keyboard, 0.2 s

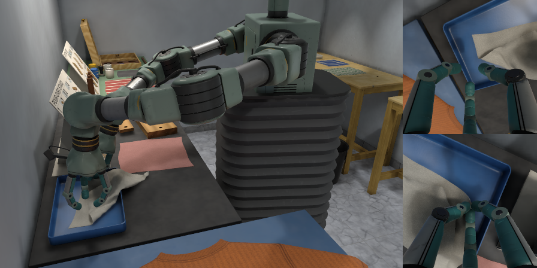R -355 566 919, -39 89 -25, -20 18 96, 2, tips 0 -7 148, 9 6 148, -8 6 148. L -293 506 703, -12 99 -3, -42 -2 91, 34, tips 0 25 147, 22 -12 147, -22 -12 147. Base. Camera 607, 0 42 91, 100 1 0

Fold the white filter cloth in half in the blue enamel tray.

R> z2 L> a22 f17 w9 i1 e2 l3
